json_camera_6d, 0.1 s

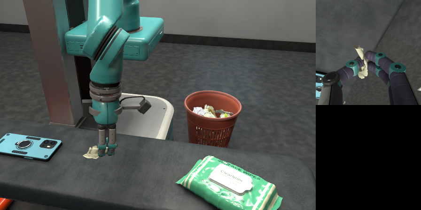R -111 95 594, -9 90 43, 26 44 -86, 0, tips 0 -12 121, 10 2 122, -10 3 122. Camera 876, 0 -86 -51
{"arm": {"position": [-0.111, 0.095, 0.594], "rotation": [0.961, -0.040, 0.274, 0.264, 0.437, -0.860], "gripper": 0.000, "thumb": [0.000, -0.012, 0.121], "index": [0.010, 0.002, 0.122], "middle": [-0.010, 0.003, 0.122]}}

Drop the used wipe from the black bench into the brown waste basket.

{"arm": {"position": [-0.092, 0.081, 0.619], "rotation": [0.954, -0.058, 0.295, 0.289, 0.448, -0.846], "gripper": 0.000, "thumb": [0.000, -0.002, 0.117], "index": [0.010, -0.006, 0.119], "middle": [-0.010, -0.005, 0.119]}}
